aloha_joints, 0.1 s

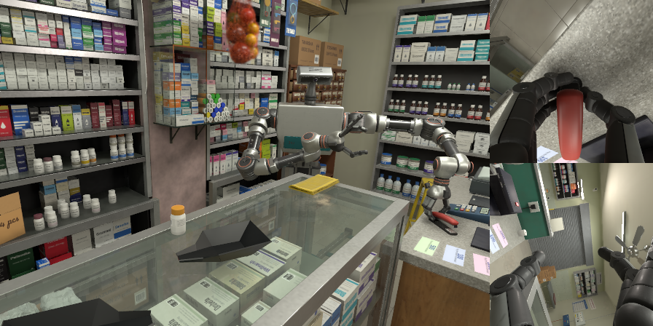R joints 53 10 -71 112 -6 -26 60, 529 201 1226, 41 90 16, -2 -16 99, 76, tips 0 -48 145, 23 103 129, 0 46 147, -23 103 129. L joints 104 83 -125 88 -88 66 101, 457 574 891, 5 0 -100, -13 99 -1, 22, tips 0 19 144, 23 -6 142, 0 -21 146, -23 -19 146. Torso joints 726. Base. Camera 1848 -121 1465, -96 -13 -27, -14 99 3
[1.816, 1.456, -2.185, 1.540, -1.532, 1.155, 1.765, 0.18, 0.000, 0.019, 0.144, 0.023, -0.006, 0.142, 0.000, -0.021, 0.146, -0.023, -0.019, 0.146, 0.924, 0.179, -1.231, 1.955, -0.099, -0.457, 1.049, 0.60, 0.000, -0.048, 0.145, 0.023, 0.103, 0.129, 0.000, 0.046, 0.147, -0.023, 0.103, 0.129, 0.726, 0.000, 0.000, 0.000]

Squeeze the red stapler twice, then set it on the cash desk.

[1.805, 1.454, -2.187, 1.538, -1.532, 1.137, 1.765, 0.06, 0.000, -0.001, 0.135, 0.023, -0.006, 0.142, 0.000, -0.004, 0.140, -0.023, -0.003, 0.139, 0.924, 0.179, -1.231, 1.956, -0.099, -0.456, 1.049, 0.60, 0.000, -0.048, 0.145, 0.023, 0.103, 0.129, 0.000, 0.046, 0.146, -0.023, 0.102, 0.129, 0.726, 0.000, 0.000, 0.000]
